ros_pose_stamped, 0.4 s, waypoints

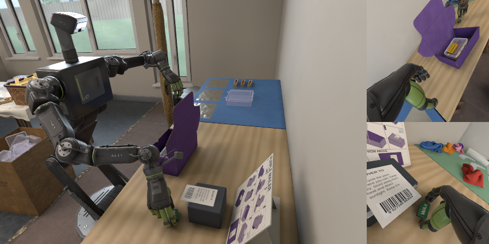R 671 -320 18, 21 11 -97, 46 -89 -1, 58, tips 15 11 125, 24 84 125, 7 84 125, -10 40 66, -21 39 59. L 402 271 217, 0 0 -100, -91 42 0, 60, tips 15 -9 124, 21 -84 125, 4 -84 125, -12 -85 122, -27 -87 109. Base. Camera 971 -785 658, -39 80 -46, 91 40 -8
right_pose: {position: {x: 0.6713, y: -0.3195, z: 0.0184}, orientation: {x: -0.965, y: -0.233, z: -0.115, w: 0.032}}
right_gripper: {position: 0.0576}
right_thumb: {thumb_x: 0.0151, thumb_y: 0.0111, thumb_z: 0.1245}
right_index: {index_x: 0.0236, index_y: 0.0836, index_z: 0.1255}
right_middle: {middle_x: 0.0066, middle_y: 0.0839, middle_z: 0.1253}
right_ring: {ring_x: -0.0097, ring_y: 0.0399, ring_z: 0.0658}
right_little: {little_x: -0.0214, little_y: 0.0388, little_z: 0.0592}
left_pose: {position: {x: 0.4017, y: 0.2714, z: 0.2168}, orientation: {x: -0.540, y: 0.842, z: -0.002, w: 0.001}}
left_gripper: {position: 0.0598}
left_thumb: {thumb_x: 0.0151, thumb_y: -0.0095, thumb_z: 0.1243}
left_index: {index_x: 0.0210, index_y: -0.0844, index_z: 0.1251}
left_middle: {middle_x: 0.0043, middle_y: -0.0842, middle_z: 0.1253}
left_ring: {ring_x: -0.0122, ring_y: -0.0853, ring_z: 0.1219}
left_little: {little_x: -0.0271, little_y: -0.0869, little_z: 0.1090}
base: {forward: 0.0000, left: 0.0000, turn_left: 0.000}

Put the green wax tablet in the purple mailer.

right_pose: {position: {x: 0.6704, y: -0.3192, z: 0.0146}, orientation: {x: -0.965, y: -0.233, z: -0.115, w: 0.031}}
right_gripper: {position: 0.0539}
right_thumb: {thumb_x: 0.0152, thumb_y: 0.0149, thumb_z: 0.1245}
right_index: {index_x: 0.0235, index_y: 0.0785, index_z: 0.1255}
right_middle: {middle_x: 0.0063, middle_y: 0.0795, middle_z: 0.1250}
right_ring: {ring_x: -0.0097, ring_y: 0.0409, ring_z: 0.0658}
right_little: {little_x: -0.0215, little_y: 0.0389, little_z: 0.0601}
left_pose: {position: {x: 0.4014, y: 0.2713, z: 0.2169}, orientation: {x: -0.540, y: 0.842, z: -0.002, w: 0.002}}
left_gripper: {position: 0.0596}
left_thumb: {thumb_x: 0.0151, thumb_y: -0.0097, thumb_z: 0.1243}
left_index: {index_x: 0.0210, index_y: -0.0841, index_z: 0.1251}
left_middle: {middle_x: 0.0043, middle_y: -0.0839, middle_z: 0.1252}
left_ring: {ring_x: -0.0123, ring_y: -0.0860, ring_z: 0.1219}
left_little: {little_x: -0.0271, little_y: -0.0867, little_z: 0.1089}
base: {forward: -0.0001, left: 0.0000, turn_left: 0.000}
